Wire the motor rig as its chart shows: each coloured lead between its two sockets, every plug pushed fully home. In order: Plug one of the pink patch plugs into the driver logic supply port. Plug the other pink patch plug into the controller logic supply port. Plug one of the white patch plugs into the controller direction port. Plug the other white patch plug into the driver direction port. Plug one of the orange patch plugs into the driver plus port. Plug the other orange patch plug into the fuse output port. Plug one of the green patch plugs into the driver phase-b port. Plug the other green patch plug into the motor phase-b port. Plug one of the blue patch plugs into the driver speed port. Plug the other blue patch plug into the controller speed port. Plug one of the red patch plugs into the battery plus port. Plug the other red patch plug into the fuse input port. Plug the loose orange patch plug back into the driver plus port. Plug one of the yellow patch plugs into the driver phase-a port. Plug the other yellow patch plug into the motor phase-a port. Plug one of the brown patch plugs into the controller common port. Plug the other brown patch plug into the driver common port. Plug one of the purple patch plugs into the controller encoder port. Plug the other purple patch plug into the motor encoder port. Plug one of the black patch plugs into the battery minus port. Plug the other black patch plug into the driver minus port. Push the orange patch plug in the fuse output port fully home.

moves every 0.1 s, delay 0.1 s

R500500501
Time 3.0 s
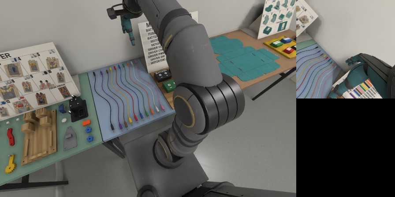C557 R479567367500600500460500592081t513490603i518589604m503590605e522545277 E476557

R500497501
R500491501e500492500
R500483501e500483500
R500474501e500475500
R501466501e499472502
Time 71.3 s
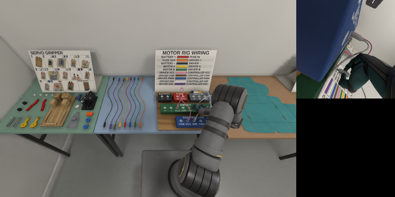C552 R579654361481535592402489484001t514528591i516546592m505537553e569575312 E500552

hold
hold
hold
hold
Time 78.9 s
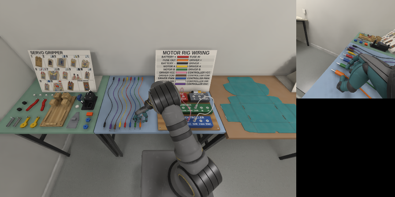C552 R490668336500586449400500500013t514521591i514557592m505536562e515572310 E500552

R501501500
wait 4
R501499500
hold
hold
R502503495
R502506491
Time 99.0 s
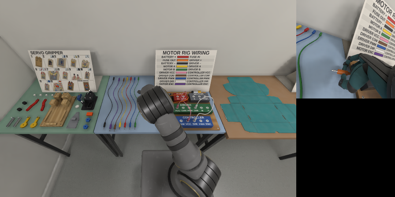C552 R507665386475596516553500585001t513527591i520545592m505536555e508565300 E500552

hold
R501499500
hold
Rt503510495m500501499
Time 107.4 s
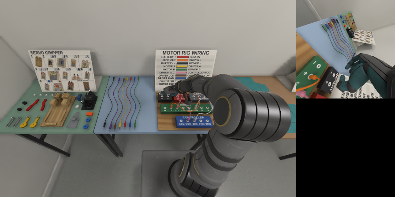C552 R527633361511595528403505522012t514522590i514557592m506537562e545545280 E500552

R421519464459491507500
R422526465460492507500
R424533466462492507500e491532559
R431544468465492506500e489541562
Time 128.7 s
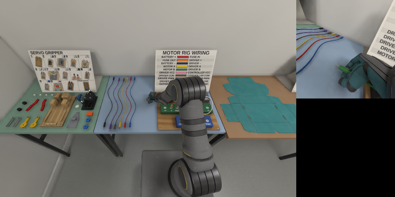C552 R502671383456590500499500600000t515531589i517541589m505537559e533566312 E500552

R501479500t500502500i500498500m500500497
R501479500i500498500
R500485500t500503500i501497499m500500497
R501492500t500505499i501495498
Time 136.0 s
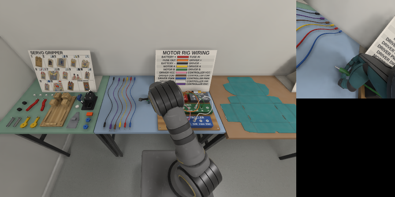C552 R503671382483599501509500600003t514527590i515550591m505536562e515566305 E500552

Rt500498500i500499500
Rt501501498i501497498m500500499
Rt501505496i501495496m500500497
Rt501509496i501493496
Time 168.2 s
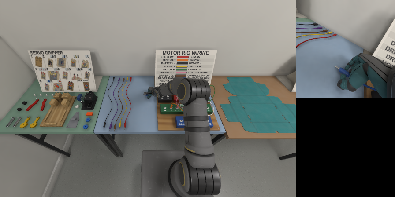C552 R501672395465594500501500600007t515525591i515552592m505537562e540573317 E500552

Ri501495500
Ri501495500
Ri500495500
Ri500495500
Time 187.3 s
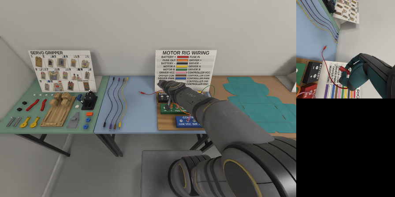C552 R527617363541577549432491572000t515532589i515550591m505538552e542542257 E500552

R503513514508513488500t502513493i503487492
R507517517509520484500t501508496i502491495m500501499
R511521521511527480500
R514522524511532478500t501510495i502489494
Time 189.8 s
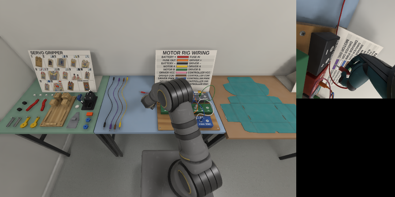C552 R539649384592534517484494599000t516532590i515550591m505538553e522567310 E500552

R500510500
R501507500
R501506500
R501506500
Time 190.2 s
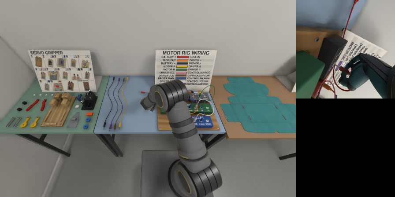C552 R539653384594531516484496599000t516532590i515550591m505538553e520571312 E500552

hold
hold
hold
hold
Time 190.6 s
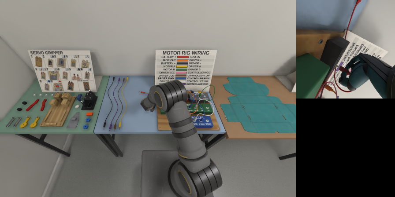C552 R539654384593531517484496599000t516532590i515550591m505538553e520572312 E500552

hold
R501502500498499506500t501510495i502489495
R501504500497499512500t501512493i502488493
R501506500496499517500t502514492i503486492
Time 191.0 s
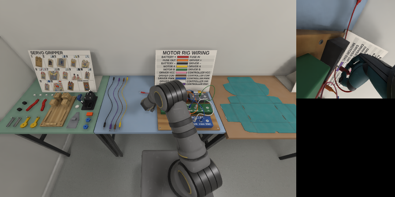C552 R539655384593534517483497599000t515532590i515550591m505538553e521570312 E500552

R502508500495499519500t502515491i503485491
R502509500495499519500t503516490i504483490
R502510500495499519500
R501511500496500514500
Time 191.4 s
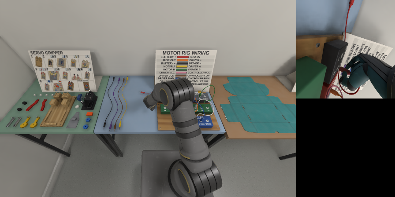C552 R539657384584552516483498599000t515532589i515550591m505538553e526566310 E500552

R500513500
R500511500
hold
hold
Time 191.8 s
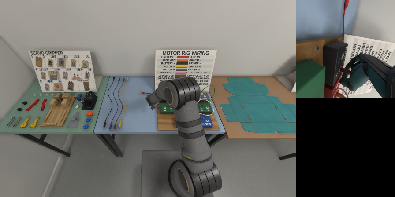C552 R539659384579560514483498599000t513532589i515550591m505538553e527566311 E500552

hold
hold
hold
hold
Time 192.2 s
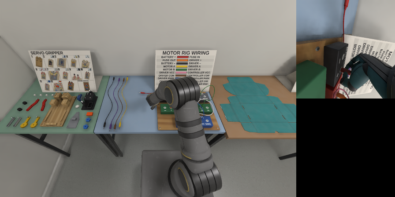C552 R538662383579560514484498599000t512532589i515550591m505538553e525568310 E500552

hold
R500505499499497500500t504512494i503487493
R500504499499495500500t501504498i501495498
R500502499499493500500t500499500i500500501
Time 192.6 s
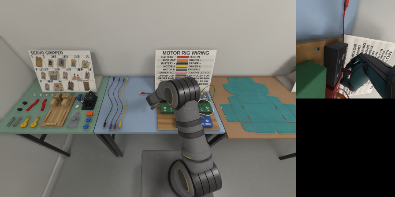C552 R538662383579560514484498599000t512532589i515550591m505538553e525568309 E500552

R501500499499494499500t500498500i500501500
R501499500499497499500t501498500i500501499
R502498500500501499500t501498501i500501499
R501498501500505500500t500494501i499505499m500499501
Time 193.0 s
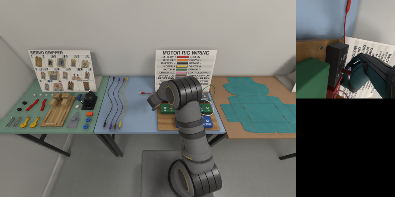C552 R539659384577560519477499597003t512530589i515553591m505538553e528564309 E500552

R500497500500506500500t500490502i499509500m500499504
R496494499500505500500t501489502m500500505
R491488498i499505500m500500505
R485474498t501496500i500501500m500500505
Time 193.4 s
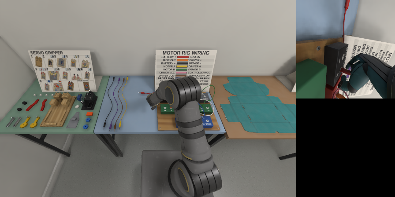C552 R538658384578560515482499598016t513521591i514561591m505538557e527564309 E500552

R481459498500501503500m500499504
R477446501499502513500m500499504
R474440505498504525500
R468446513498505535500
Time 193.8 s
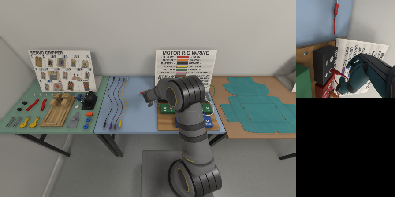C552 R532646383575565513484498599018t513518591i514561591m505537562e530557301 E500552

R461457519498505541500
R456473524499505543500
R455487526499505544500
R457502527499505544500
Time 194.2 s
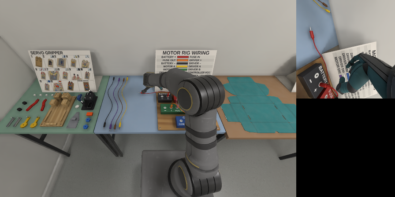C552 R519635388542590508491496600018t513518590i514561591m505536563e535553298 E500552

R460515526498506544500
R464528524498506544500
R467538521498506544500
R472549518498506545500
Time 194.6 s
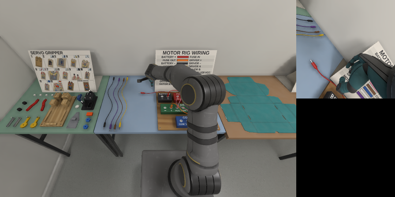C552 R505639396498600504499496600018t513518590i514561591m505536563e539559306 E500552

R477558514498506543500
R483563509498505536500
R487563505499504527500
R492553501
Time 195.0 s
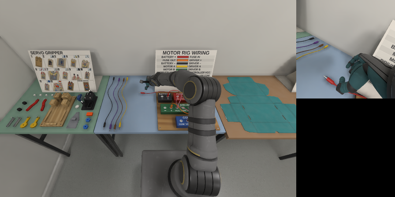C552 R496656401457590504506499600018t513518590i514561591m505536563e544571316 E500552

R495541499500501508500
R497524499
R499513499
hold
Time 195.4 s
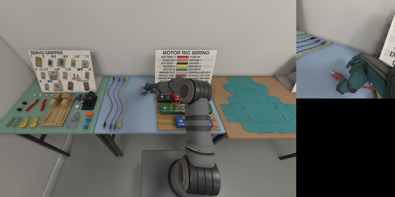C552 R494668401448585504508500600018t513518590i514561591m505536563e543577320 E500552

hold
hold
hold
R496506499t501505500i500495500
R492513498500500499500
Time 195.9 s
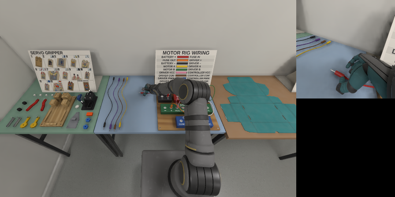C552 R494669401448585504508500600018t513518590i514561591m505536563e542577320 E500552

R492515498
R495513499i501495500
hold
Rt500501500i500495500
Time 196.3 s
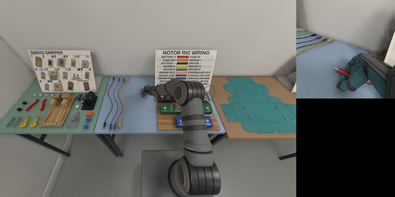C552 R491673400448586504508500600010t514523590i515555591m505536563e538579321 E500552

Rt500502500i500495500
hold
R500498500t500503500i501496500
R500493500t499503500i500496500
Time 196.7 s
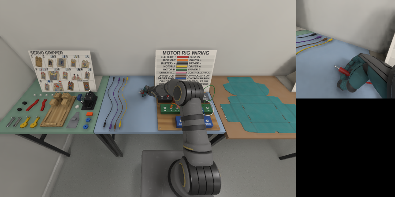C552 R491673400448586504508500600006t515525590i515550591m505536563e538579321 E500552

R500484500t499503500i500496500
R501477500t500501500
R501480500t500502499i500498498m500500499
Rt501505497i501495496m500500497
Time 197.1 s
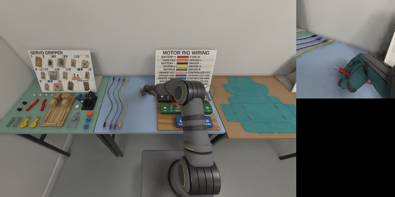C552 R491669400449586504508500600003t514526591i515548592m505536563e540576319 E500552

Rt501508496i502492495
Rm500500497
Rt501508497i501492497m500500497
Rt501509497
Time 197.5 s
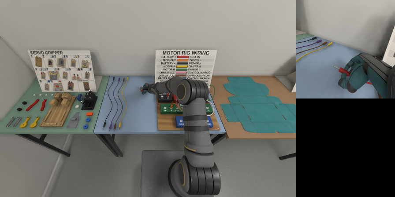C552 R491667400449586504508500600001t515528589i516547590m505536560e540576319 E500552

R501497500t501511496i501490495m500500497
R501486500t502516491i503485490
R501470500500499499500t503517490i504484488m500500497
R502450499504495494500t503518490i502483488
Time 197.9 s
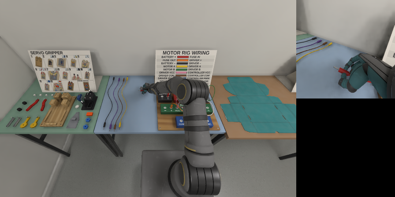C552 R491666400449586504508500600000t514528590i517546591m505537556e540575319 E500552

R504434499508491488500m500500498
R510428497513485480500m500501498
R518430495517481474500
R529439492519479470500e518468466
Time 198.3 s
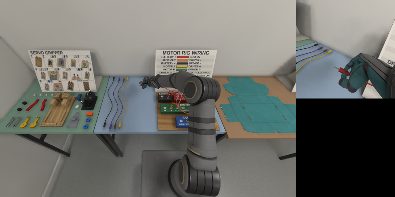C552 R492649400457590506500493600000t514529590i516546591m505537554e544566313 E500552

R538450490520478469500
R544462488520477468500
R549471487521477468500
R551480487521477468500
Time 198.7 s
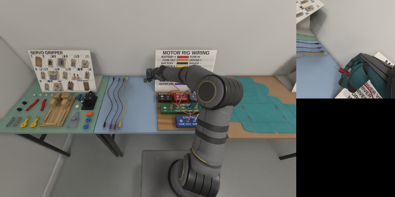C552 R503631398485597520472476593000t514529590i516546591m505538553e550556302 E500552

R552485487520477469500
R553490487520477469500
R556493487520477469500
R559498487520477468500
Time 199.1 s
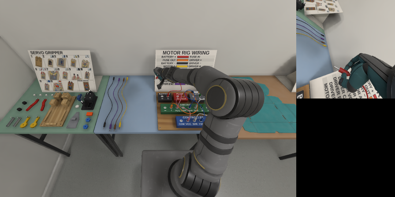C552 R522625394512589544438472573000t514529590i516546591m505538553e548548290 E500552

R562502488521478468500
R565512488521478468500
R566522488520479470500
R556537490515483477500
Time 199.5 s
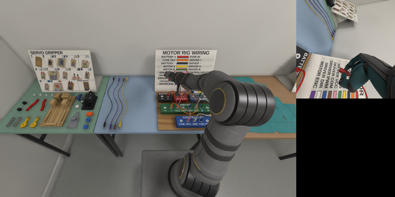C552 R539625392525573564417481553000t514529590i516546591m505538553e549547287 E500552

R541548493510489484500
R523548496
R511540498
R505525499
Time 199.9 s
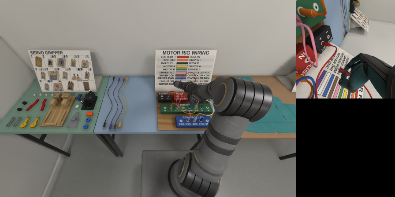C552 R554639389527557577407494537000t514529590i516546591m505538553e556553296 E500552

hold
hold
hold
hold
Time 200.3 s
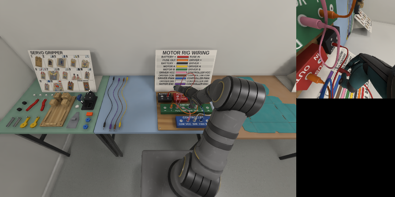C552 R555644389528557577407495537000t514529590i516546591m505538553e556554297 E500552

R497506501502500500500
R494512502504500500500
R494517502506500500500
R496519501507500499500
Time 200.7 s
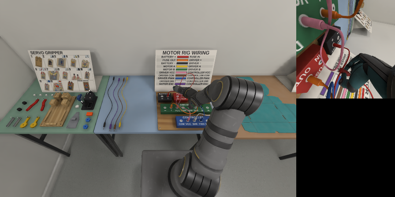C552 R554646390528555579407494537000t514529590i516546591m505538553e557555299 E500552

R498520499507500499500t504518490
R500519498507500499500
R501517498
R501513498
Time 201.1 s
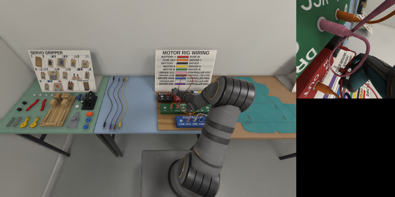C552 R553651389528549583407492537000t515529590i516546591m505538553e558560304 E500552

R503508497
R505503495
R505503495
R504504496
